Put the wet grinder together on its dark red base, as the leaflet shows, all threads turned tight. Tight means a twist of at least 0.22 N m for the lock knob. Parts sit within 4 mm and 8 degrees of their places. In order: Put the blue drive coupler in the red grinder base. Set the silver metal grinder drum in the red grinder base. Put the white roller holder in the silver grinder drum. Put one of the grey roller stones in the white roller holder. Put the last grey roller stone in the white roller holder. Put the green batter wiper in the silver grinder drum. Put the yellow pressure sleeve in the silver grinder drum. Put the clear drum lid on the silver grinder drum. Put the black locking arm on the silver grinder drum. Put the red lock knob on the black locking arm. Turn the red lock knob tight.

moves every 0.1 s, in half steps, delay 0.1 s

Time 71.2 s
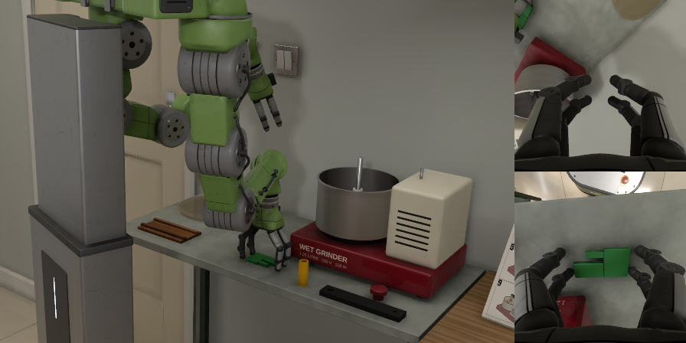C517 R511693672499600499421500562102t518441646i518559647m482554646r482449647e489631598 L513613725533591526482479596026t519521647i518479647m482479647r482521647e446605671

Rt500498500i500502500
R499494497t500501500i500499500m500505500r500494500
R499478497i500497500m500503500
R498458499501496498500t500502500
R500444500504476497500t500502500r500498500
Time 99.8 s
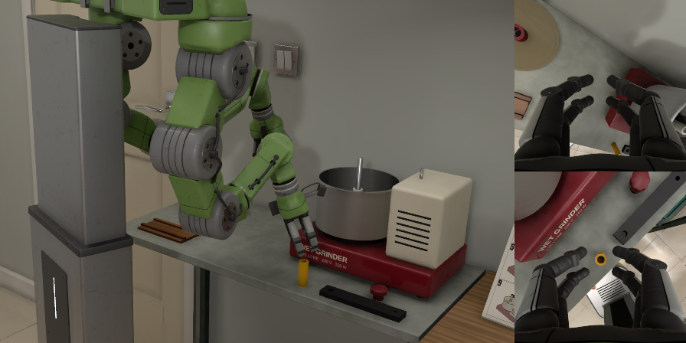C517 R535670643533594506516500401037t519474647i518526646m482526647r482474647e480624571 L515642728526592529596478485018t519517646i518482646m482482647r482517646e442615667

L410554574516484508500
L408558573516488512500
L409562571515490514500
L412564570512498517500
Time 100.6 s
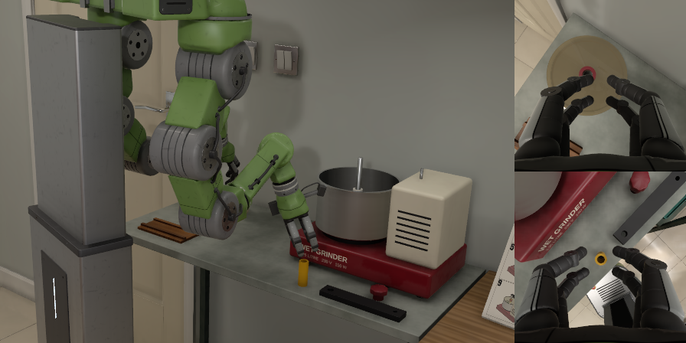C517 R535670643533594506516500401037t519474647i518526646m482526647r482474647e480624571 L477669761507589546600496493018t519517646i518482646m482482647r482517646e432623668

L485540526501502503500
L495522511
L499506502
hold
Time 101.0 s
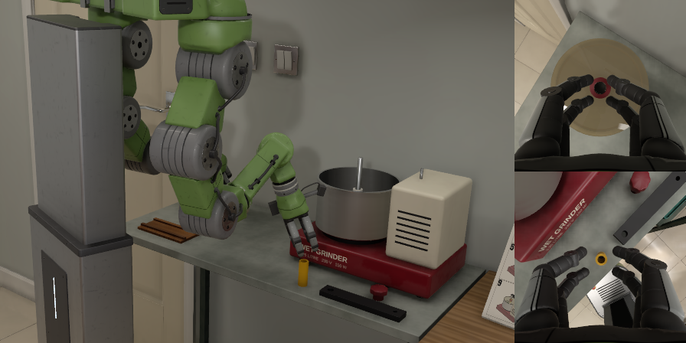C517 R535670643533594506516500401037t519474647i518526646m482526647r482474647e480624571 L472678768505589545600499490018t519517646i518482646m482482647r482517646e433624672

hold
L500500500
hold
hold
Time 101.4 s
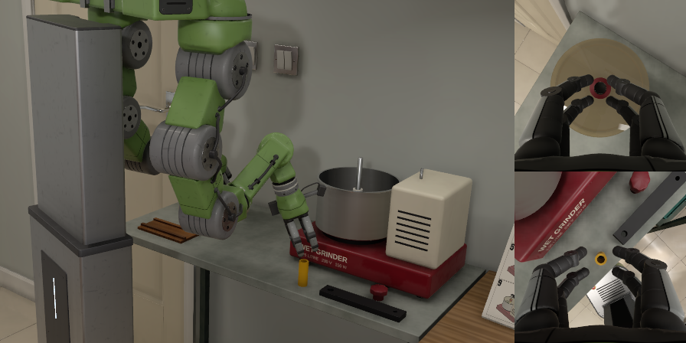C517 R535670643533594506516500401037t519474647i518526646m482526647r482474647e480624571 L472679768505589545600500490018t519517646i518482646m482482647r482517646e433624672

hold
L500496496
R502498496
hold
hold
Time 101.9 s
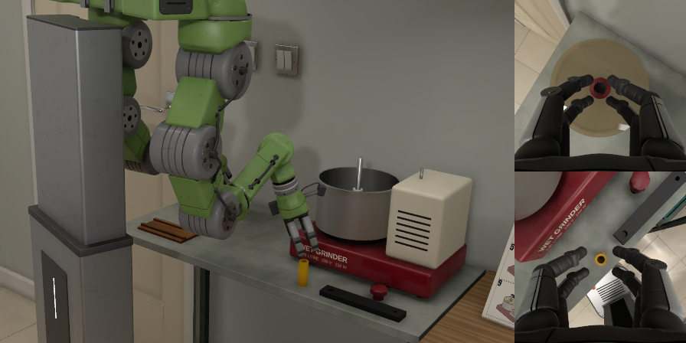C517 R535670643533594506516500401037t519474647i518526646m482526647r482474647e480624571 L472678768505589545600499490018t519517646i518482646m482482647r482517646e433624672

R499500497
L501498498
R503510499
R509528500
R513538500
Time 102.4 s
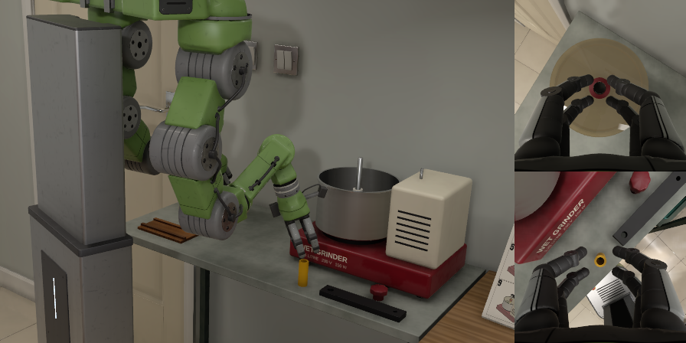C517 R536672643533594506516500401037t519474647i518526646m482526647r482474647e480624571 L472678768505589545600500490018t519517646i518482646m482482647r482517646e433624672

R513536500501500498500
R511528501
R507522499
R504514497
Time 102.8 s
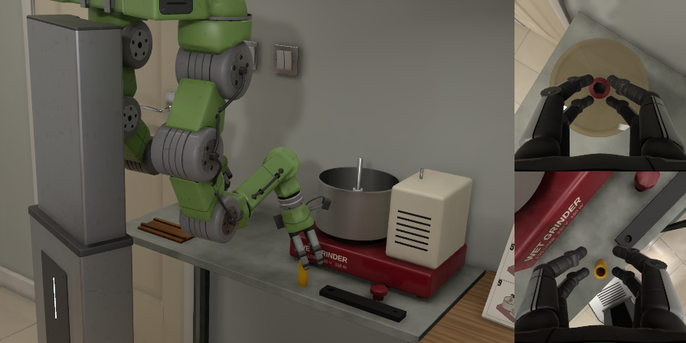C517 R539679643534594506516500401037t519474647i518526646m482526647r482474647e481626572 L472678768505589545600500490018t519517646i518482646m482482647r482517646e433624672

hold
hold
hold
Rm500489500r500512500
hold
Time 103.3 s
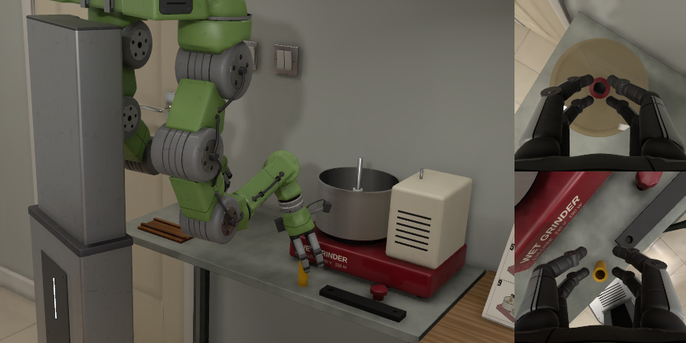C517 R539681643534594506516500401037t519474647i518526646m482526647r482474647e481627572 L472678768505589545600500490018t519517646i518482646m482482647r482517646e433624672

Rm500488500r500512500
hold
Rm500490499r500509498
Rm500486497r500513496
Rm500484496r500517494
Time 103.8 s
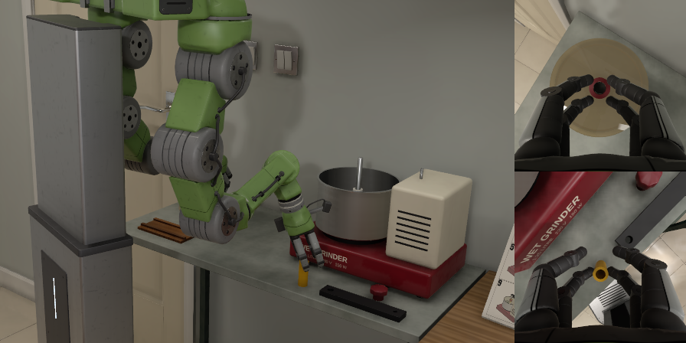C517 R539680643534594506516500401037t519474647i518526646m482517648r482483648e481627572 L472678768505589545600499490018t519517646i518482646m482482647r482517646e433624672

Rm500482494r500518493
Rm500481492r500519492
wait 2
R500480500 Lt500507500i500494500m500494500r500506500
R500458500 Lt500513500i500488500m500488500r500512500
R499440502500502500500 Lt500517500i500484500m500484500r500517500
